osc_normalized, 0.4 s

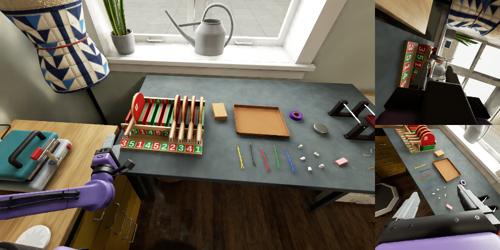R 445 -492 321, 53 60 -60, 85 -33 41, 94. L 450 366 123, 94 31 -14, 10 13 99, 45. Camera 127 15 638, 67 13 -73, 20 -98 0

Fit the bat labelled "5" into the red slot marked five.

[0.000, 0.000, 0.000, 0.000, 0.000, 0.000, -1.00, 0.063, -0.061, -0.097, 0.126, -0.127, -0.234, 0.04]
